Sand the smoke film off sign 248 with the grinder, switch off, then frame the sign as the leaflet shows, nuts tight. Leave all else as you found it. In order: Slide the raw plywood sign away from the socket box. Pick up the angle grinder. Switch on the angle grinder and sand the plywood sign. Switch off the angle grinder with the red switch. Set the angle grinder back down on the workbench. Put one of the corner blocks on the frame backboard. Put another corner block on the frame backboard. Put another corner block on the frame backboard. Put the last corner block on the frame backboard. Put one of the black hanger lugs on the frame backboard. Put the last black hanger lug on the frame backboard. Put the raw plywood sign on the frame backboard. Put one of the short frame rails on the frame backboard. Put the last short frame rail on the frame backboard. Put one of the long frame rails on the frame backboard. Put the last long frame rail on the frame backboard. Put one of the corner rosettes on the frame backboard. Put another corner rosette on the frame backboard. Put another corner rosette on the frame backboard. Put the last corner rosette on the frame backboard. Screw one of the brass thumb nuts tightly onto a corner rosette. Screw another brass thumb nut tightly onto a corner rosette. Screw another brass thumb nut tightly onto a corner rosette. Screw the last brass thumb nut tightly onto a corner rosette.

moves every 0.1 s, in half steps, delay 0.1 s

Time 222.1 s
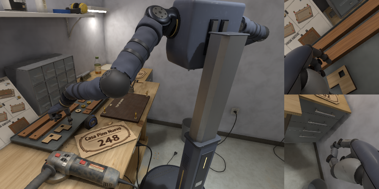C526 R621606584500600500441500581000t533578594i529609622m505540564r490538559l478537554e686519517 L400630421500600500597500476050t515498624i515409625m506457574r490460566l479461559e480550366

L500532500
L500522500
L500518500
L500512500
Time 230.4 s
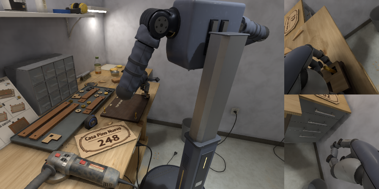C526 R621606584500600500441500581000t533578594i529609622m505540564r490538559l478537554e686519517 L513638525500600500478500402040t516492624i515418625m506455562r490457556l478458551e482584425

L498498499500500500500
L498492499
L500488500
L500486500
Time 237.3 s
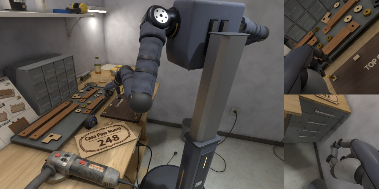C526 R621606584500600500441500581000t533578594i529609622m505540564r490538559l478537554e686519517 L458618469500600499591500459049t515497624i515410625m506456574r490460566l479461560e500573380

hold
L499500502
hold
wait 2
L480500478500484500500e506498496
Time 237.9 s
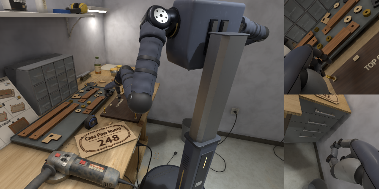C526 R621606584500600500441500581000t533578594i529609622m505540564r490538559l478537554e686519517 L458618469500600499591500459049t515497624i515410625m506456574r490460566l479461560e500573381

L458500458500468500500e513498494
L450500449500462500500e518502498
L450500449500462500500e516504502
L451500451500462500500e513506505
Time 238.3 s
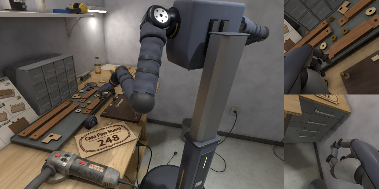C526 R621606584500600500441500581000t533578594i529609622m505540564r490538559l478537554e686519517 L449618461500600500598499481049t515497624i515410625m506456574r490460566l479461560e503573380

L451500451499462502500
L451500451499464502500
L450500450500464500500
L450502449498462499500
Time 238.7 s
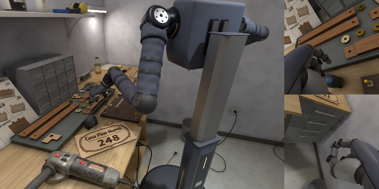C526 R621606584500600500441500581000t533578594i529609622m505540564r490538559l478537554e686519517 L439618449500600500600500509049t515497624i515410625m506456574r490460566l479461560e505574382

L451500451497462501500e492510516
L451500451499464502500e488510517
L450502450500464500500e487512519
L451502451500464500500e482512521
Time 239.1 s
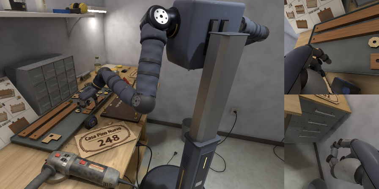C526 R621607584500600500441500581000t533578594i529609622m505540564r490538559l478537554e686519517 L428619438500600500593500537049t515497624i515410625m506456574r490460566l479461560e504577385

L451502451499464502500e479510522
L450502450497462501500e476508526
L450502450498462499500e472506526
L451504451500464500500e468506525
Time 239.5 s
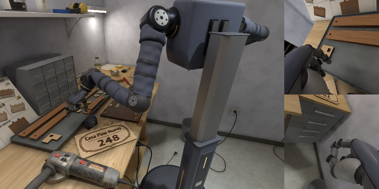C526 R621606584500600500441500581000t533578594i529609622m505540564r490538559l478537554e686519517 L416619427500600500578500562049t515497624i515410625m506456574r490460566l479461560e499579391

L452504449499464502500e466506524
L452502449497462501500e462502525
L451502451498462499500
L450502450500464500500
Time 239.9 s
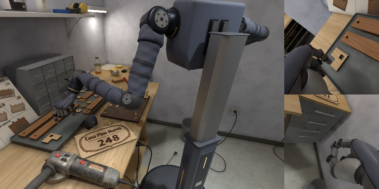C526 R621606584500600500441500581000t533578594i529609622m505540564r490538559l478537554e686519517 L406620416500600500557500582049t515497624i515410625m506456574r490460566l479461560e492580396

L450504449499464502500
L452502449499464502500
L455504454499466502500
L469516468498476499500
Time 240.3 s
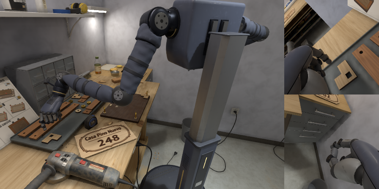C526 R621606584500600500441500581000t533578594i529609622m505540564r490538559l478537554e686519517 L395621405500600500533500595049t515497624i515410625m506456574r490460566l479461560e481579402

L484526484498488499500
L496518494
hold
hold
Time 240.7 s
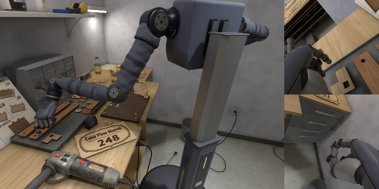C526 R621606584500600500441500581000t533578594i529609622m505540564r490538559l478537554e686519517 L392625401500600500524500597049t515497624i515410625m506456574r490460566l479461560e476577405

L500500500
L498504499
L499522496500498500500
L502540494502498501500
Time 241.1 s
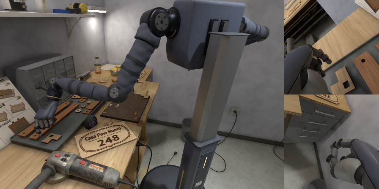C526 R621606584500600500441500581000t533578594i529609622m505540564r490538559l478537554e686519517 L391625401500600499524500597049t515497624i515410625m506456574r490460566l479461560e476577405

L501548496e504502501
L501544496
L501534498
L500524500
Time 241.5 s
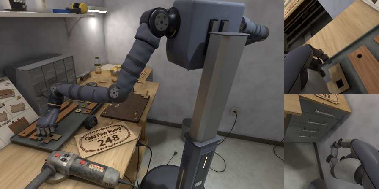C526 R621606584500600500441500581000t533578594i529609622m505540564r490538559l478537554e686519517 L392635400500600500524500597049t515497624i515410625m506456574r490460566l479461560e476578406

L500512500
hold
hold
hold
hold
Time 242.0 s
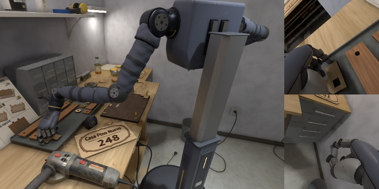C526 R621606584500600500441500581000t533578594i529609622m505540564r490538559l478537554e686519517 L392638400500600500524500597049t515497624i515410625m506456574r490460566l479461560e476578407

hold
L501500498
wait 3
Lt500491500i500508500
Lt500487500i500512500
Li500512500
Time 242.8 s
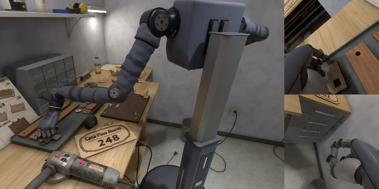C526 R621606584500600500441500581000t533578594i529609622m505540564r490538559l478537554e686519517 L392638400500600500524500597042t515493624i515414625m506456574r490460566l479461560e477578407

Lt500497500i500502500
Lt501494500i501506500m500500498r500500498l500500498
Lt501489500i502510500m500500497r500500497
Lm500500497l501500497
Lt501488499i501512499m500500497r500500497
Lm500500497r500500497l501500497
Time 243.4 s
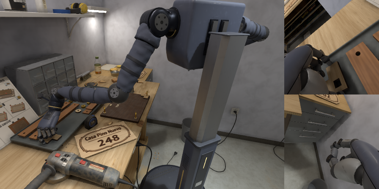C526 R621606584500600500441500581000t533578594i529609622m505540564r490538559l478537554e686519517 L392638400500600500524500597038t515489625i516416626m506456571r490460564l479461558e477578407

Lm500500497
Lt500488499m500500497r500500497l500500498
L498498499m500500497l500500498
L500494500m500500497r500500497l500500498
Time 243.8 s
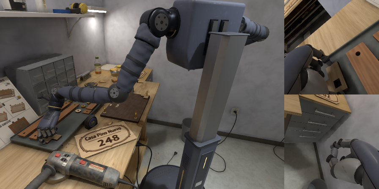C526 R621606584500600500441500581000t533578594i529609622m505540564r490538559l478537554e686519517 L392638400500600500524500597038t515490624i515417625m506456567r491460560l479461554e476578407

L500488500
L500482500t501488499m500499497r499499498l500499498
L500470500
L501456498
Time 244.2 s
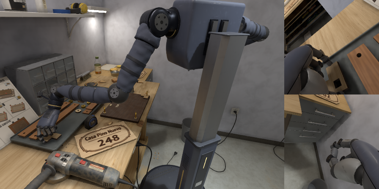C526 R621606584500600500441500581000t533578594i529609622m505540564r490538559l478537554e686519517 L392635400500600500524500597038t515490624i515417625m506456564r491460558l479461552e477578407

L506446502500504500500r500498499l500499499
L513442507500510500500
L523454512500520500500
L531476519500530500500e540504463
